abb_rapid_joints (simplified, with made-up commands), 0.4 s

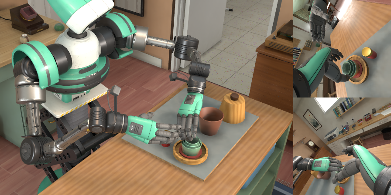R joints 43 25 -10 108 68 -66 56, 553 -69 1090, -1 94 -34, 100 1 1, 96, tips 15 -10 124, 21 103 125, 4 103 126, -12 104 122, -28 101 104. L joints 88 40 -69 92 90 -63 -37, 565 58 986, 29 0 -96, -17 98 -5, 65, tips 15 -7 124, 21 -87 125, 4 -87 125, -12 -87 122, -28 -89 109. Torso joints 208. Base. Camera 1216 -888 1877, -56 62 -55, 73 69 3
T_ROB_R: MoveAbsJ [43.5,24.6,-9.8,107.9,68.5,-66.0,55.6], v10, fine, tool0;
T_ROB_R: g_MoveTo 96.0;
T_ROB_R: Set_thumb [15.2,-10.0,123.7];
T_ROB_R: Set_index [21.1,103.5,124.8];
T_ROB_R: Set_middle [3.5,103.2,125.7];
T_ROB_R: Set_ring [-12.5,104.0,122.0];
T_ROB_R: Set_little [-27.7,101.2,104.0];
T_ROB_L: MoveAbsJ [87.8,39.9,-68.7,92.0,90.5,-62.6,-36.6], v10, fine, tool0;
T_ROB_L: g_MoveTo 65.2;
T_ROB_L: Set_thumb [15.2,-6.5,124.4];
T_ROB_L: Set_index [21.1,-86.7,125.4];
T_ROB_L: Set_middle [3.9,-86.8,125.0];
T_ROB_L: Set_ring [-12.4,-87.1,121.9];
T_ROB_L: Set_little [-27.6,-89.3,109.2];
Set_torso [208.1];
Set_base [0.0,0.0,0.0];

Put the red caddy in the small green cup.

T_ROB_R: MoveAbsJ [43.4,24.6,-9.8,107.6,68.5,-65.9,55.4], v10, fine, tool0;
T_ROB_R: Set_thumb [15.3,-9.7,124.3];
T_ROB_R: Set_index [21.1,103.3,124.8];
T_ROB_R: Set_middle [3.6,103.4,125.7];
T_ROB_R: Set_ring [-12.4,103.6,122.0];
T_ROB_R: Set_little [-27.8,102.7,103.3];
T_ROB_L: MoveAbsJ [85.7,46.7,-69.6,109.2,89.0,-60.2,-29.7], v200, fine, tool0;
T_ROB_L: Set_thumb [15.3,-7.0,124.4];
T_ROB_L: Set_index [21.0,-86.7,125.3];
T_ROB_L: Set_middle [3.9,-86.9,124.9];
T_ROB_L: Set_ring [-12.3,-87.3,121.9];
T_ROB_L: Set_little [-27.5,-89.3,109.4];
Set_base [0.1,-0.1,0.0];
